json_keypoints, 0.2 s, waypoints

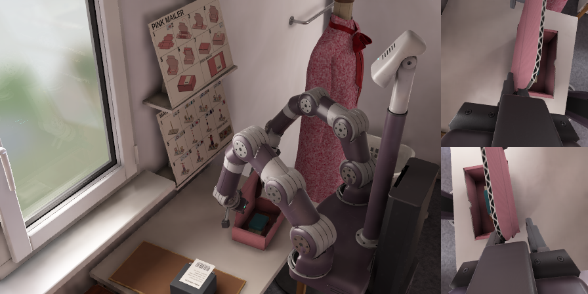R 456 -205 897, 3 51 -86, 99 9 9, 45. L 438 -31 896, 11 -61 -79, -99 -10 -7, 7. Base. Camera -304 1244 2151, 45 -70 -55, -84 -54 0
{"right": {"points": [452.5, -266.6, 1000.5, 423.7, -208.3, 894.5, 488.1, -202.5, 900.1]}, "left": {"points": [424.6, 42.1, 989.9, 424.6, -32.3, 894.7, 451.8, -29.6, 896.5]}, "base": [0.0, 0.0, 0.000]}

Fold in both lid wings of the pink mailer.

{"right": {"points": [452.9, -270.2, 1001.3, 424.6, -211.9, 895.3, 488.9, -206.2, 901.1]}, "left": {"points": [423.8, 42.1, 988.0, 427.3, -31.7, 892.9, 447.2, -29.7, 894.2]}, "base": [-0.1, 0.0, 0.000]}
